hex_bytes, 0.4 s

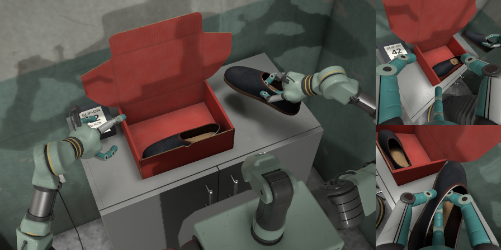R 218 1116 1005, -69 59 42, 52 0 86, 2, tips 0 -12 145, 4 6 142, -6 4 142. L -246 1040 803, 42 50 76, 70 -71 8, 100, tips 0 58 147, 50 -29 147, -50 -29 147. Base. Camera 1302, -2 79 62, 100 2 0

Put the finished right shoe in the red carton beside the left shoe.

9D4616986AB77CB5C0E808008008008008008008008008008008008008008008004B2800800800800800800800800800800800800
